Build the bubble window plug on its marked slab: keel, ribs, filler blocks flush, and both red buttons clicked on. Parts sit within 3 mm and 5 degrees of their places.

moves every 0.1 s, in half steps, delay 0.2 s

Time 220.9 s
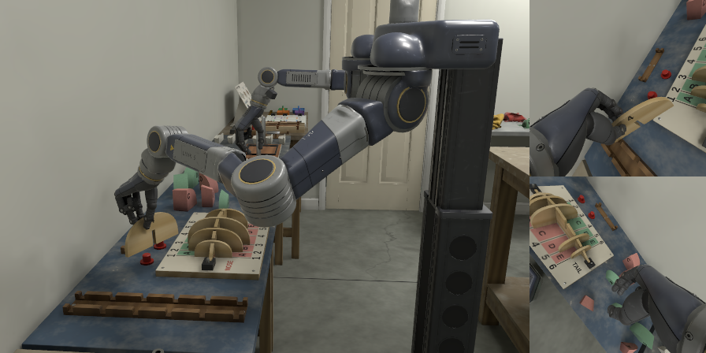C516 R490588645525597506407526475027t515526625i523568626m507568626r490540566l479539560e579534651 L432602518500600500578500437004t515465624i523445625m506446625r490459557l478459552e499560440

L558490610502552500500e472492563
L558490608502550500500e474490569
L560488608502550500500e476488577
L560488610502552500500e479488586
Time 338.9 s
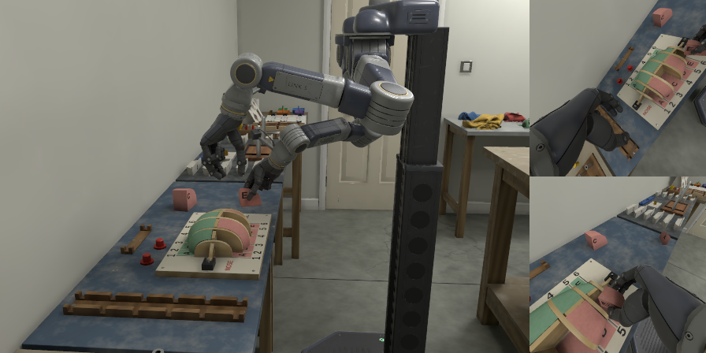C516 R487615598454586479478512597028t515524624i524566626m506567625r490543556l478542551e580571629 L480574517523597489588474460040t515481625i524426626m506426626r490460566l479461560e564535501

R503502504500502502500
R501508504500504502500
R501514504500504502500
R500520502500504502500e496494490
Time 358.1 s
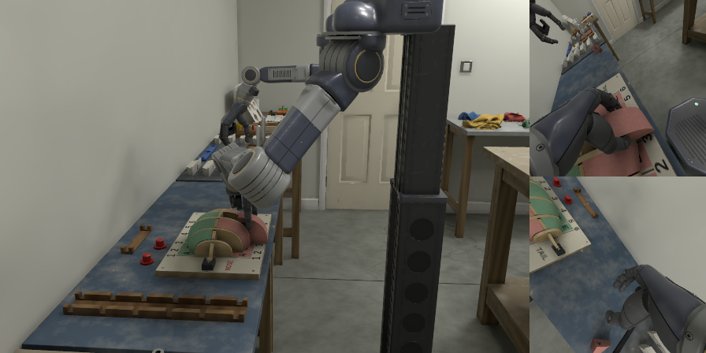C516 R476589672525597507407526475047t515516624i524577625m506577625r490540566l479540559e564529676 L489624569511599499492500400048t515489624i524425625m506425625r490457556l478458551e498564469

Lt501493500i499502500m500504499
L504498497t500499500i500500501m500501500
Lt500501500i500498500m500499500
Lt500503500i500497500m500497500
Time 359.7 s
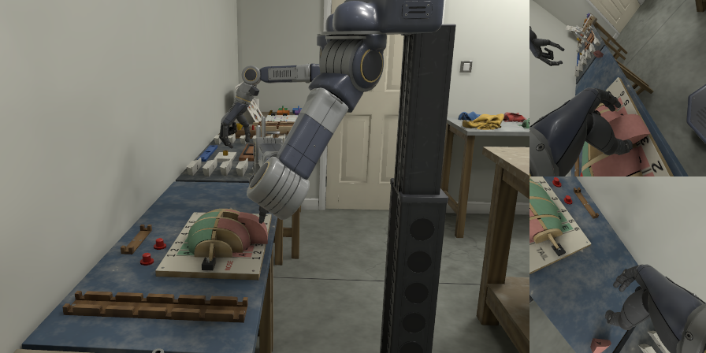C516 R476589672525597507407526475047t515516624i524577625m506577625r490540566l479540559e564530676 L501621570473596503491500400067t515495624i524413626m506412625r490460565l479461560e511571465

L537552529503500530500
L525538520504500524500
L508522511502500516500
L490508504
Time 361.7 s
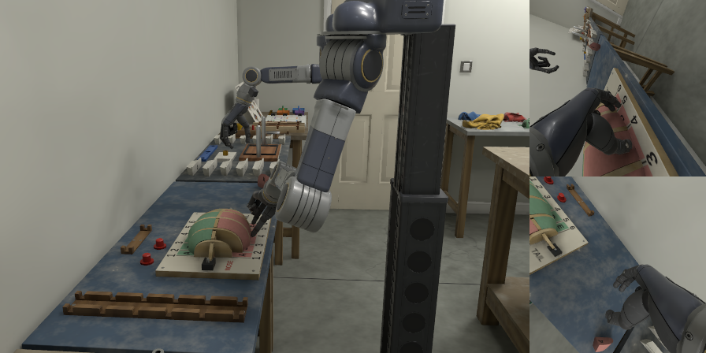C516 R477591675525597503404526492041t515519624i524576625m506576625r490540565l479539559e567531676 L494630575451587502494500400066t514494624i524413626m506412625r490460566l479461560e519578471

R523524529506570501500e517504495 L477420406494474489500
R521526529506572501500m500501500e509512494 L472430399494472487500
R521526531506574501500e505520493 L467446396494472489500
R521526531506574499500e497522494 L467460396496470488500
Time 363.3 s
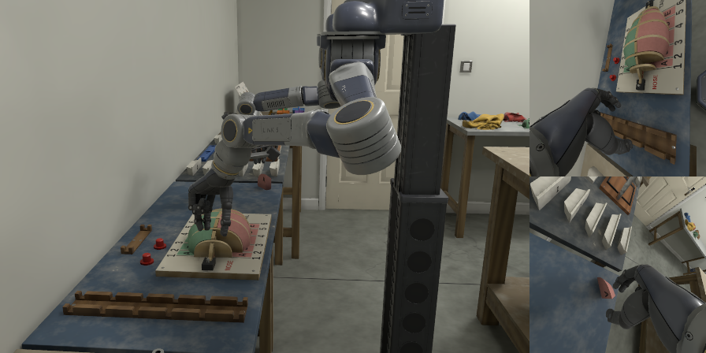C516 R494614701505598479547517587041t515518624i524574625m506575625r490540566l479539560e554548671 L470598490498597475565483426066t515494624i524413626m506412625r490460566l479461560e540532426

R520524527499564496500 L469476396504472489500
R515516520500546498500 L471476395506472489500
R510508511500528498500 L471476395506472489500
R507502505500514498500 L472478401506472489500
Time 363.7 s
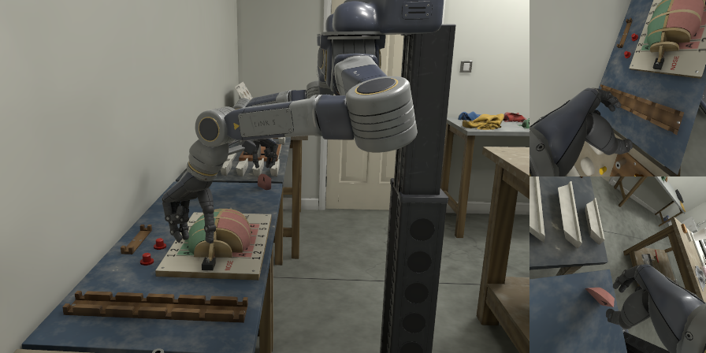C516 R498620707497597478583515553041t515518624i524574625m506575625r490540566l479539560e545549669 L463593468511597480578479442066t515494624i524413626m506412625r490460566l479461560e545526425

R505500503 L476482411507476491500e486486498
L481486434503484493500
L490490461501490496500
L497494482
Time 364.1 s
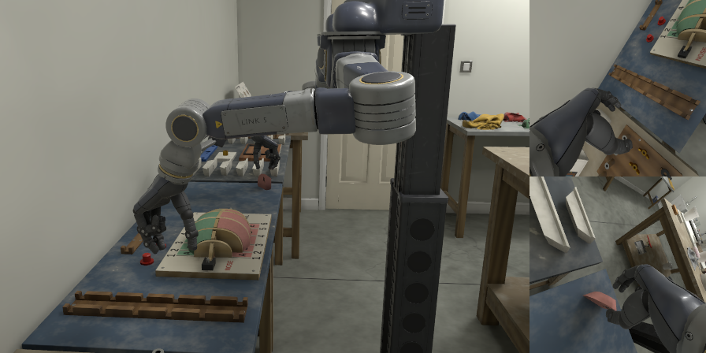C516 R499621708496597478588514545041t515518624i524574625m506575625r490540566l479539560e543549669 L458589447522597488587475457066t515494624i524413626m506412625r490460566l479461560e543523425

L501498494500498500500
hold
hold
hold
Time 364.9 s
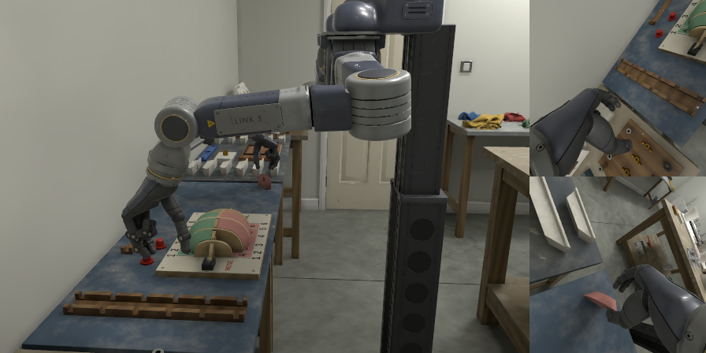C516 R499621708496597478588514546041t515518624i524574625m506575625r490540566l479539560e543549669 L457588444524597489588474459066t515494624i524413626m506412625r490460566l479461560e542523425

hold
hold
R502506500
R504516499
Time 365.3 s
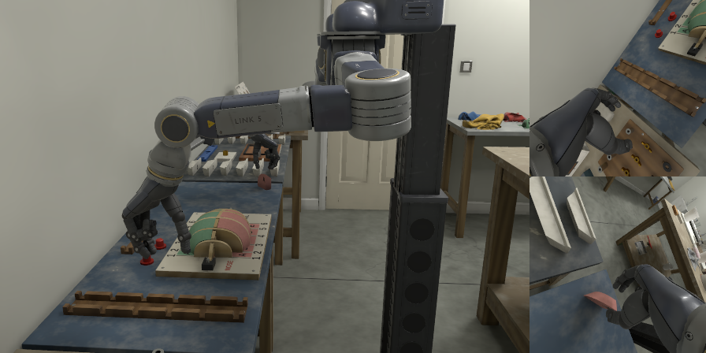C516 R499620708496597478588514546041t515518624i524574625m506575625r490540566l479539560e543549669 L457588444524597489588474459066t515494624i524413626m506412625r490460566l479461560e542523425

R504532497
R504546497502500500500
R506550497
R504548497
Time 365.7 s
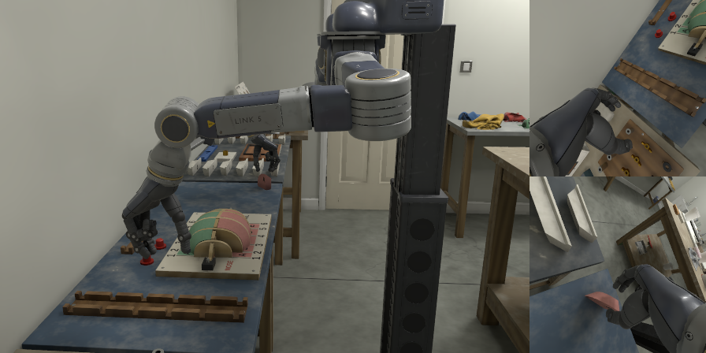C516 R499626708496597478588514546041t515518624i524574625m506575625r490540566l479539560e541552667 L457588444524597489588474459066t515494624i524413626m506412625r490460566l479461560e542523425

R504536497
R502522498
hold
R502502500
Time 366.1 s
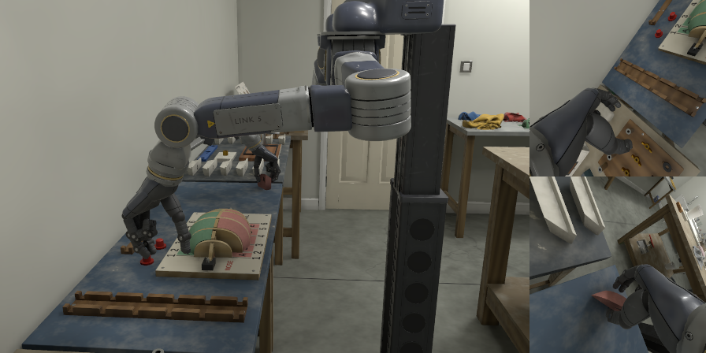C516 R500635708496598478588514546041t515518624i524574625m506575625r490540566l479539560e539554665 L457588444524597489588474459066t515494624i524413626m506412625r490460566l479461560e542523425

R502500500500502500500
hold
R502498500
Rt500504500i500496500m500496500
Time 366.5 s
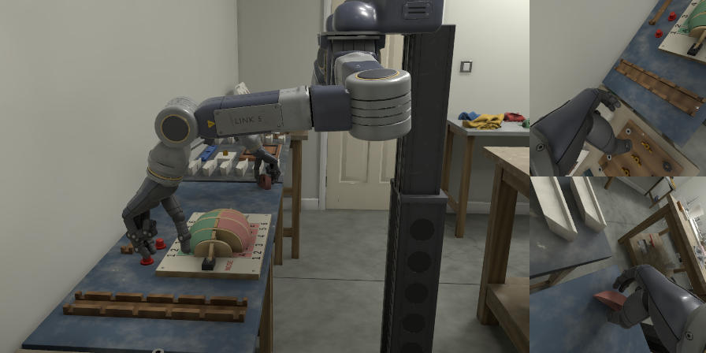C516 R500636708496598478588514545041t515518624i524574625m506575625r490540566l479539560e538554665 L457588444524597489588474459066t515494624i524413626m506412625r490460566l479461560e542523425

Ri500495500m500495500
Rt500504500m500495500
Rt500503500i500495500m500495500
Rt500503500i500495500m500495500
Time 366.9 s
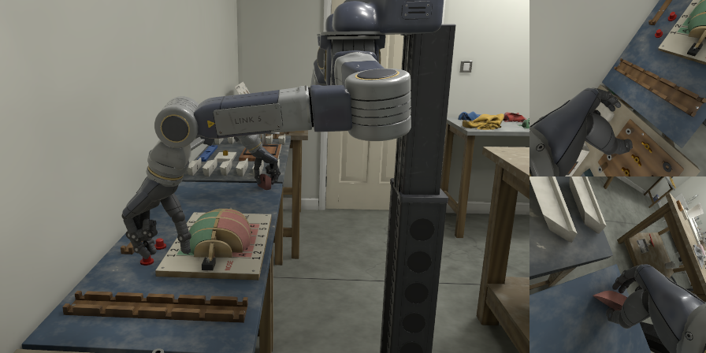C516 R500636708496598478588514545034t515521624i524571625m506571625r490540566l479539560e538554665 L457588444524597489588474459066t515494624i524413626m506412625r490460566l479461560e542523425

Rt500503500i500495500m500495500
Rt500503500i500495500m500495500
Rt500504500i500495500m500495500
Ri500495500m500495500
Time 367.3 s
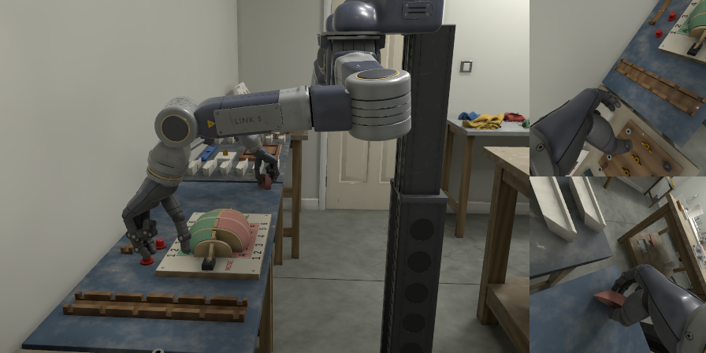C516 R500636708496598478588514545025t515525624i524565625m506565625r490540566l479539560e538554665 L457588444524597489588474459066t515494624i524413626m506412625r490460566l479461560e542523425

Rt500501500i500499500m500499500
Rt500506499i500498499m500498499r500500499l500500499
Rt501511498i499496499m500497498r500500497l500500497
R501496496500498500500t501512497i499495498m500495498l501500497
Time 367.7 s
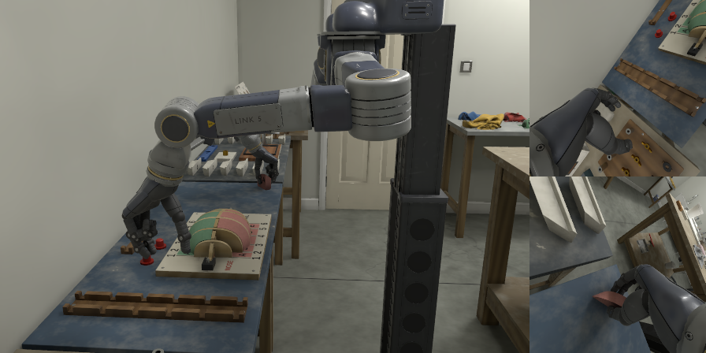C516 R500636708496598478588514545023t515525625i524562626m506563626r490540566l479539560e538554665 L457588444524597489588474459066t515494624i524413626m506412625r490460566l479461560e542523425

R499484484500488500500m500495498r500500497
R499472466500476500500t501512497i499492498m500493498r500500497l501501498e544500509
R496466438500460500500r500500497l500500498e560502507
R492468414500446500500r500500497l500500498e561508501
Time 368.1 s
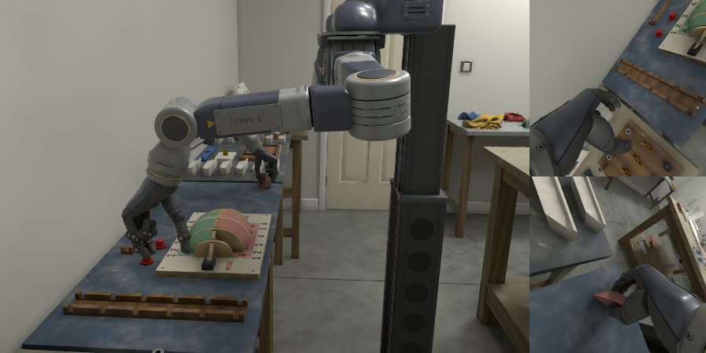C516 R499633704498598478584513553021t516527624i524563625m507563625r490540562l479540557e543555666 L456588444524597489587474459066t515494624i524413626m506412625r490460566l479461560e542524425

R490474396500436500500r500500497l500500498e554508497
R488478388500428500500e544504497
R486480385498426500500r500501497l500501498e532500499
R486482383498426500500e519494503
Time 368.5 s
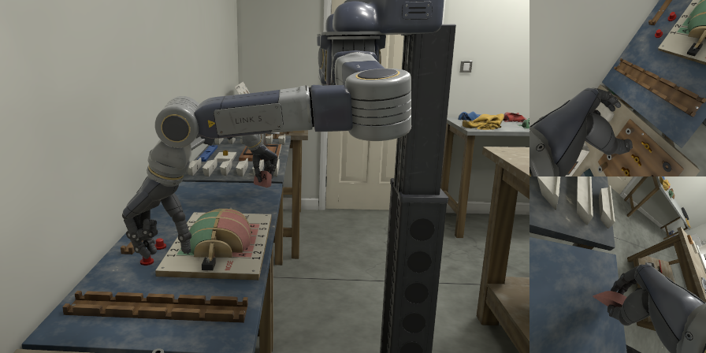C516 R497627683509598481551512585020t515527624i524562626m507562626r490540559l479540554e556556666 L457588444524597489588474459066t515494624i524413626m506412625r490460566l479461560e542523425

R488482384498426500500e505490507
R490482384498426500500r499501499l500501498e493488509
R490482384498426500500e479486509
R490482384500426500500e465486508
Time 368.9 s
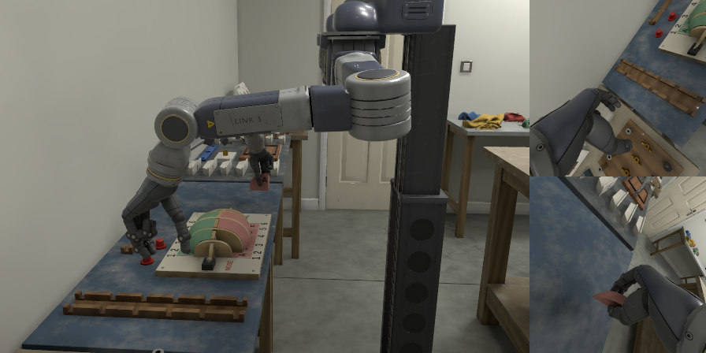C516 R495623658518598488497513599020t515527624i524562626m507562626r490541557l479541552e557554667 L457589444524597489588474459066t515494624i524413626m506412625r490460566l479461560e542524425

R490482384500426500500i499493498r500502499e454488505
R490482384498426500500e444490503
R490482384498426498500e433492498
R492482386498428498500e428496491
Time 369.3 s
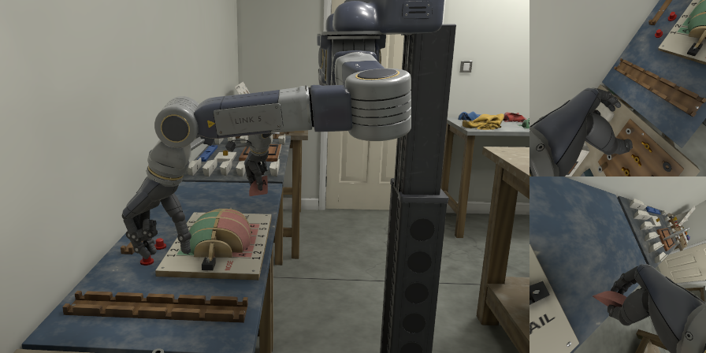C516 R492620636522598498450513586020t515527624i524562626m507562626r490543556l478542551e548551668 L457588444524597489588474459066t515494624i524413626m506412625r490460566l479461560e542523425

R492482386498428500500e423498484
R492482386498426500500e417496477
R494484386500426500500e416498469
R492482386500426500500e417498461
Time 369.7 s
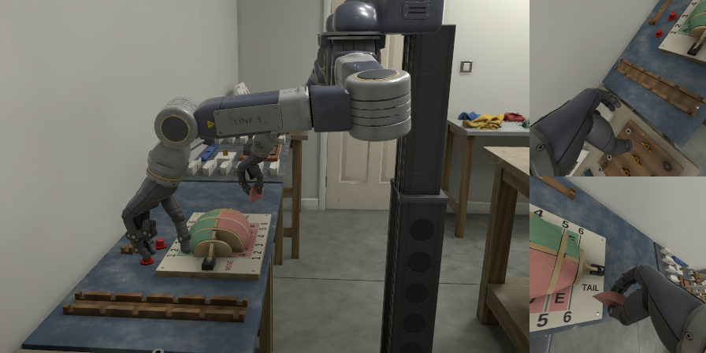C516 R490616611520597510412514545020t516527624i524562626m507562626r490543556l478542551e530551665 L457589444524597489588474459066t515494624i524413626m506412625r490460566l479461560e542524425

R494482386498426500500e420494456
R494482388498428500500e421490452
R492482388498428500500e425486447
R492482388498426500500e428480444
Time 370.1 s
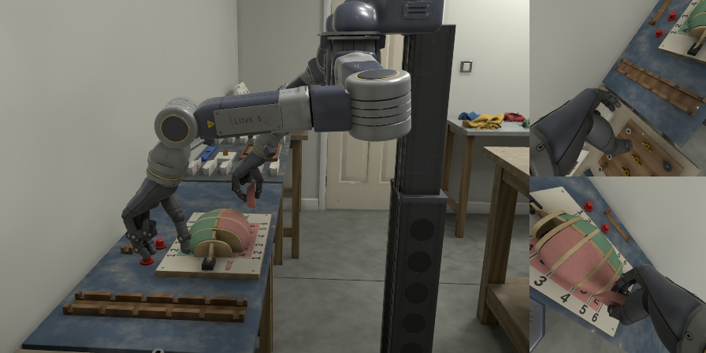C516 R487612582511597521402514484020t515527624i524562626m507562626r490543556l478542551e512550655 L457589444524597489588474459066t515494624i524413626m506412625r490460566l479461560e542523425

R494488388498426500500e432476442
R493496390498426500500e435472437
R492512396498430500500
R493526404498436498500
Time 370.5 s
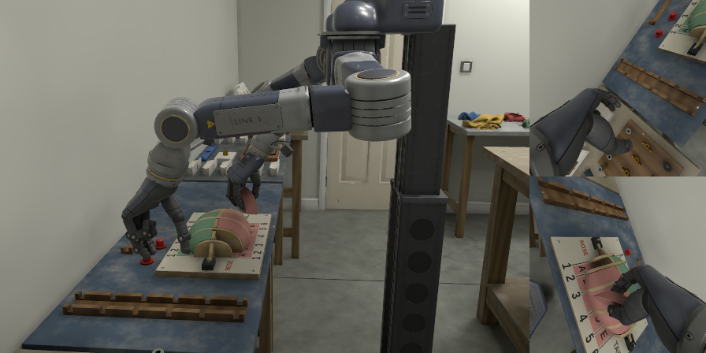C516 R485609557498597523426514434020t515527624i524562626m507562626r490543556l478542551e496545641 L457589444524597489587474459066t515494624i524413626m506412625r490460566l479461560e542523425

R495526432498454498500
R496520464498474500500
R498512486498490500500
R500504498498496500500
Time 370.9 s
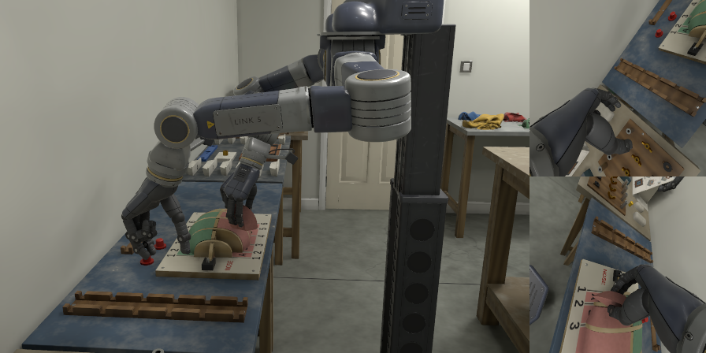C516 R484614541491597521455515412020t515527624i524562626m507562626r490543556l478542551e489543630 L456589444524597489588474459066t515494624i524413626m506412625r490460566l479461560e542523425

hold
R500500502
hold
hold
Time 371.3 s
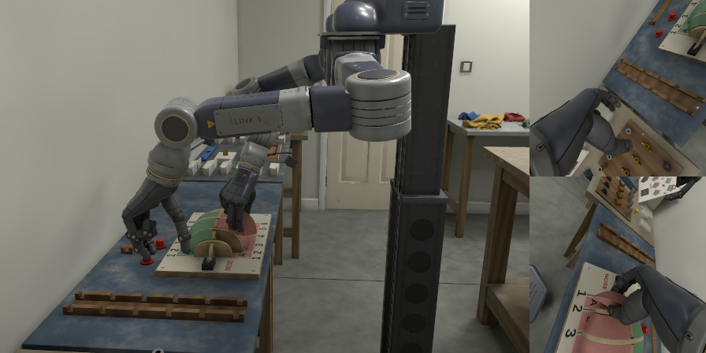C516 R483615541490597520456514411020t515527624i524562626m507562626r490543556l478542551e489543630 L457588444524597489588474459066t515494624i524413626m506412625r490460566l479461560e542523425

hold
hold
R503498504
R503498506
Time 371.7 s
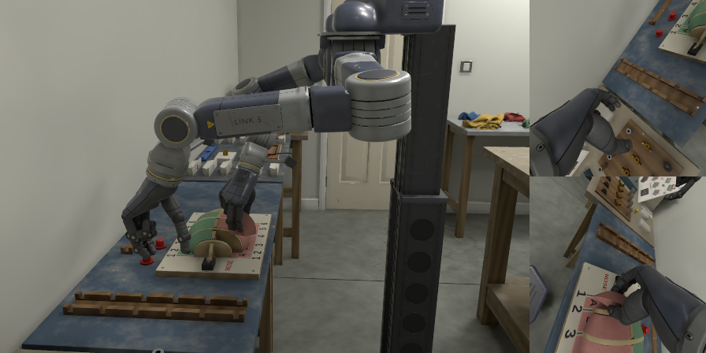C516 R483615540490597520456514411020t515527624i524562626m507562626r490543556l478542551e489543630 L457589444524597489588474459066t515494624i524413626m506412625r490460566l479461560e542523425

hold
hold
Rt502512498m499493497
hold
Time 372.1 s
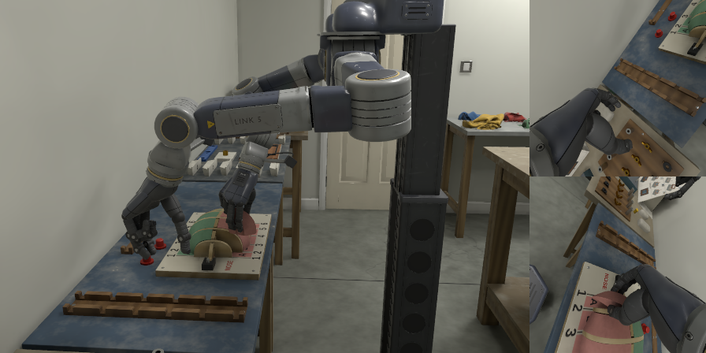C516 R483615541490597520456514411020t515527624i524562626m507562626r490543556l478542551e490543630 L457589444524597489588474459066t515494624i524413626m506412625r490460566l479461560e542523425

R502500502
R502500502496500501500
R503502504494498503500e504500510
R503504504492498503500e506502513
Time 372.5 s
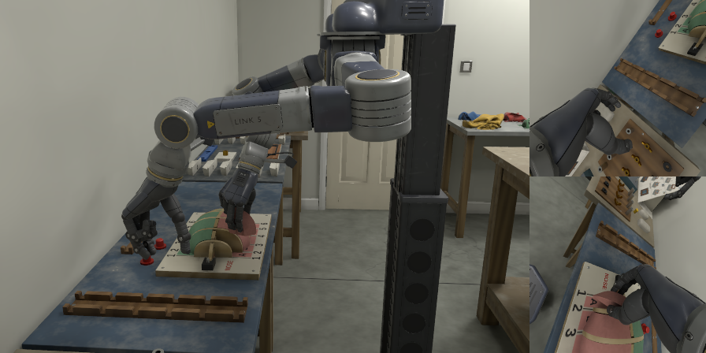C516 R483615541490598519456513411021t516526625i524562626m506562625r490543556l478542551e490543631 L457589444524597489588474459066t515494624i524413626m506412625r490460566l479461560e542523425

R503510504492498503500
R503518504494500501500
R503526504496500501500
R503536504
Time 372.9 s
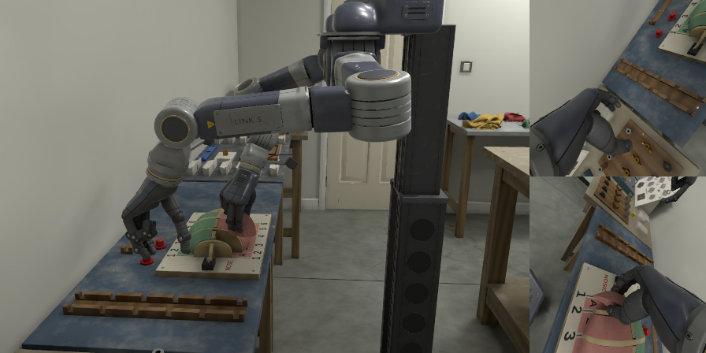C516 R483618541488598515457508410021t516526625i524562626m506562625r490543556l478542551e492545633 L457588444524597489588474459066t515494624i524413626m506412625r490460566l479461560e542524425

R503542504
R503542504
R501538504
R502532502e505512491
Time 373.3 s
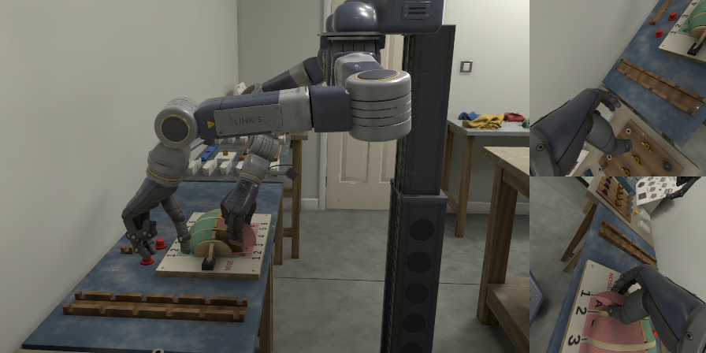C516 R483625541488598514457507410020t516526625i524562626m506562625r490543556l478542551e495550633 L457589444524597489588474459066t515494624i524413626m506412625r490460566l479461560e542524425

R502522500t500512497
R502510500
hold
hold
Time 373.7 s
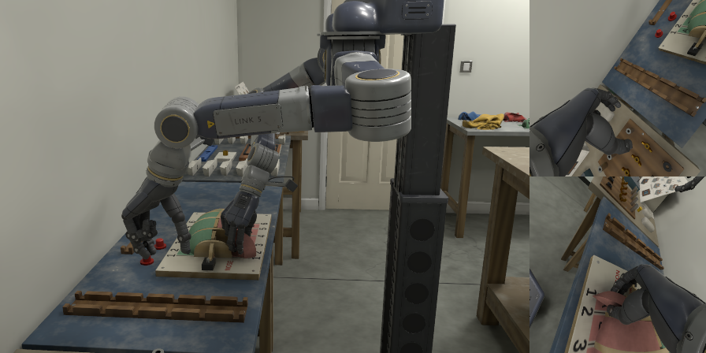C516 R483631541488598514457507410020t516526625i524562626m506562625r490543556l478542551e496552632 L457589444524597489588474459066t515494624i524413626m506412625r490460566l479461560e542523425

R503500504t500507499i499496499m500496499
R503498504t500501500i500499500m500499500
Rt500499500i500501500m500501500
Rt500498500i500503500m500503500
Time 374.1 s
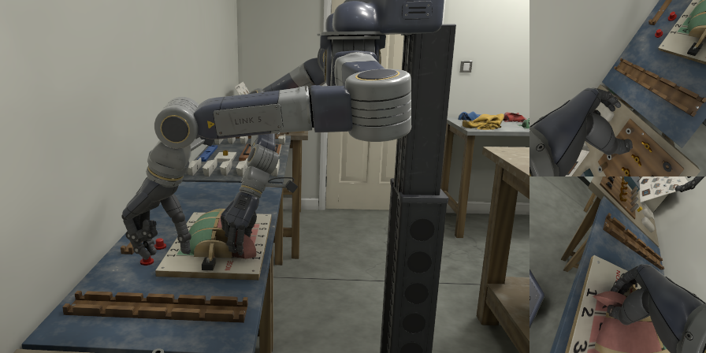C516 R483631541488598514457507410021t515526625i524562626m506562626r490543556l478542551e496552632 L457589444524597489588474459066t515494624i524413626m506412625r490460566l479461560e542523425

Rt500497500i500504500m500504500
R502498502t500494500i500508500m500507500r500499501l500499501
R508492501503500504500t500494499i500510499m500509499r500499502
R516484499507500509500t500497499r500498506l500499504
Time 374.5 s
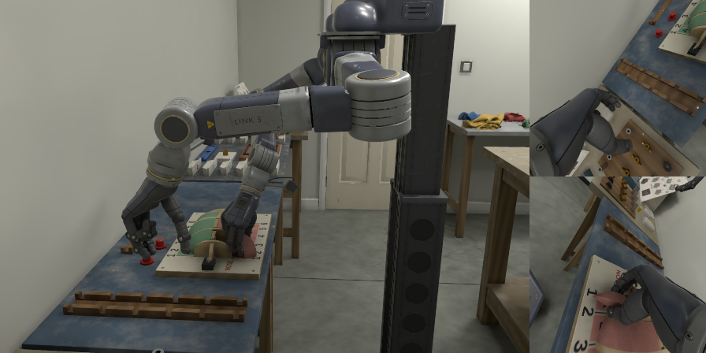C516 R483631541488598514457507410027t515523625i524566626m506566626r490543556l478542551e496552632 L457589444524597489588474459066t515494624i524413626m506412625r490460566l479461560e542523425

R528474496515502516500i500504500r500499504
R536470496520502521500r500499507l501499506
R546488495518502523500
R552514494516502524500r500499504l500500503
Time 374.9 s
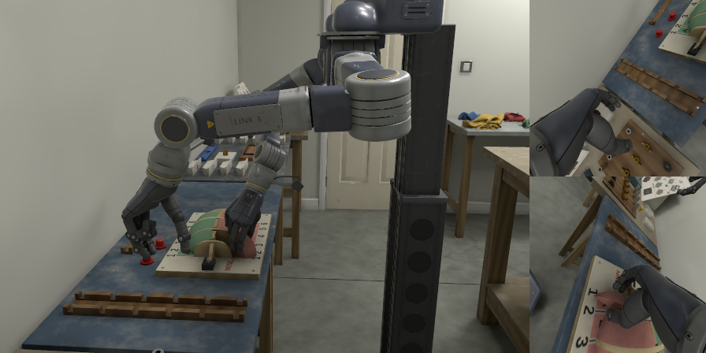C516 R487627541480596522455511411040t515519624i524575625m506574625r490541561l478540554e495555627 L457589444524597489588474459066t515494624i524413626m506412625r490460566l479461560e542523425

R552530494512500524500l500500502e513540443
R542534495509500521500e515534451
R525524504506500511500e512520474
R508510513503500506500
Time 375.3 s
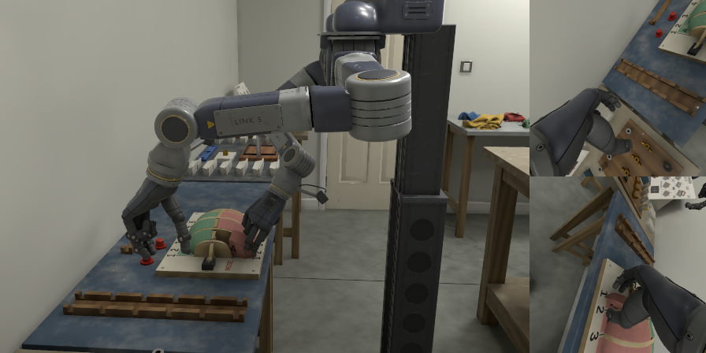C516 R497630540464588532453512413040t515519624i524574626m506574625r490540566l478540559e498563616 L457589444524597489588474459066t515494624i524413626m506412625r490460566l479461560e542524425

R492502524
R485500531
R478500528
R473500520
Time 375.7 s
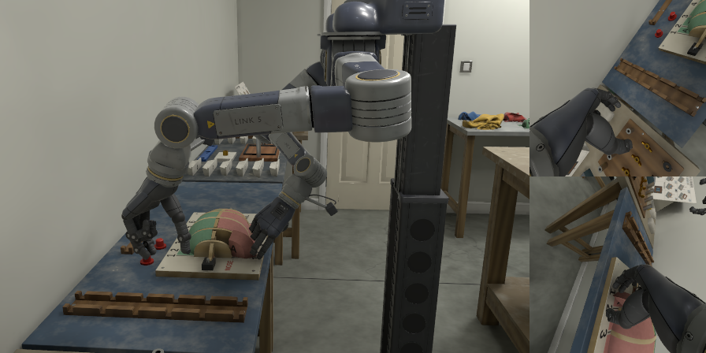C516 R497633543460585534452512413040t515519624i524574626m506574625r490540566l478539559e498562619 L457589444524597489588474459066t515494624i524413626m506412625r490460566l479461560e542523425

R467498511
R466498505
R472498504
R484500502
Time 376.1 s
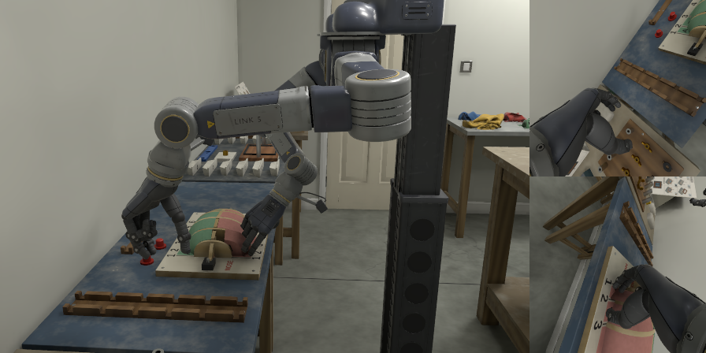C516 R490633547461586534452512413040t515519624i524574626m506574625r490540566l478539559e497559622 L457589444524597489588474459066t515494624i524413626m506412625r490460566l479461560e542524425

R494500503
hold
hold
hold
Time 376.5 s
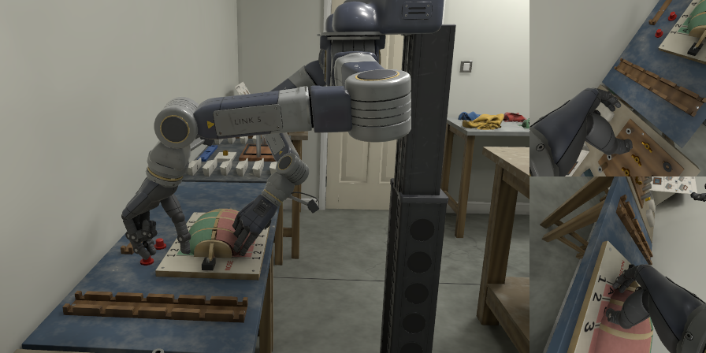C516 R487633547461586534452512413040t515519624i524574626m506574625r490540566l478539559e496558623 L457589444524597489588474459066t515494624i524413626m506412625r490460566l479461560e542524425

R510496500e495496497
R516490501
R516472501
R514454500
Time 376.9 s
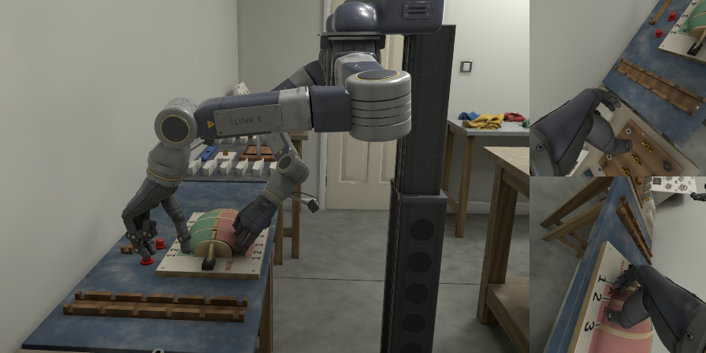C516 R488632547461586534452512413040t515519624i524574626m506574625r490540566l478539559e496558623 L457589444524597489588474459066t515494624i524413626m506412625r490460566l479461560e542523425

R510434500
R504422501e485474504
R502420502e482472501
R502428502e484476502
